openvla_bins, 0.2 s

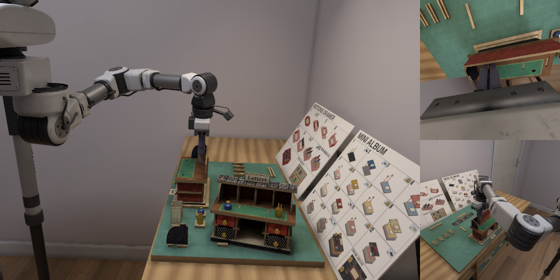R -28 34 1094, -4 92 39, -3 39 -92, 3. Base. Camera 506, 3 -96 -29

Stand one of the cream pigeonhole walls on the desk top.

128 129 127 128 128 128 0 128 128 128
